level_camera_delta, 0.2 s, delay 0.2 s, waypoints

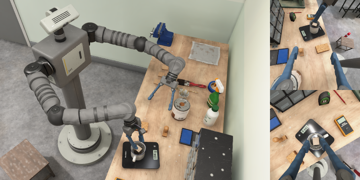R 53 1193 625, 26 94 -22, -63 0 -77, 40. L 183 1140 862, -36 74 -56, -84 1 55, 124. Camera 1344, 2 76 65, 100 -3 0

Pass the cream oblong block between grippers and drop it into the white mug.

R491444507500500499540 L500501500501500500500
